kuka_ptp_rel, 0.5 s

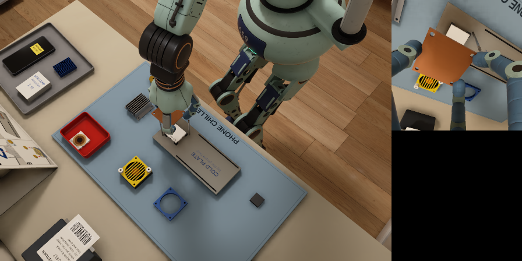R joints -24 24 103 -5 46 -78, 435 201 133, 0 0 -100, -27 96 0, 58, tips 0 -54 148, 24 17 147, -23 17 147. Torso joints 275. Base. Camera 602 598 888, -23 -40 -89, -86 51 -1

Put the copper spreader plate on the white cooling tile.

PTP_REL {A1 -1.75, A2 0.42, A3 -0.57, A4 -0.30, A5 0.26, A6 1.94}
GRIP(43.0)
